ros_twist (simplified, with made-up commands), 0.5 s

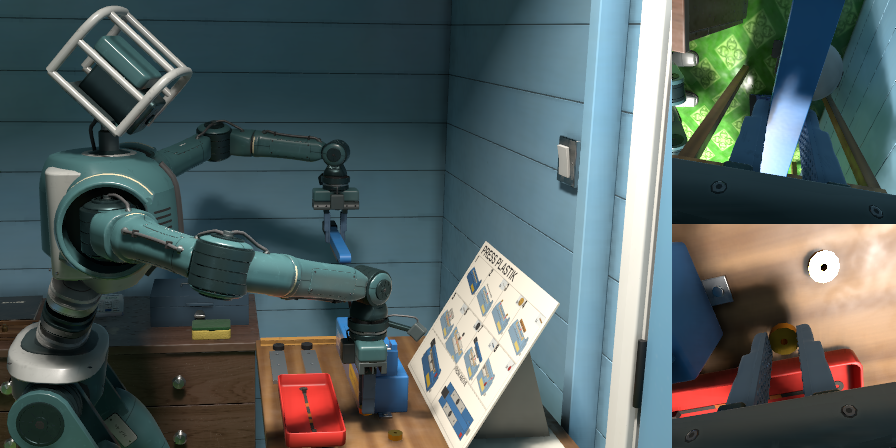R 481 -321 849, 0 0 -100, 0 -100 0, 22. L 519 405 972, 0 -1 -100, 100 -1 0, 25. Base. Camera 230 -1763 1477, 13 97 -21, 99 -13 2

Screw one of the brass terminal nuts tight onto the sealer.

right_twist: {linear: {x: 0.009, y: 0.083, z: 0.202}, angular: {x: -0.01, y: 0.00, z: 1.45}}
right_gripper: {position: 0.000}
left_twist: {linear: {x: 0.000, y: 0.000, z: 0.000}, angular: {x: 0.00, y: 0.00, z: 0.00}}
left_gripper: {position: 0.000}
cmd_vel: {linear: {x: 0.000, y: 0.000}, angular: {z: 0.000}}
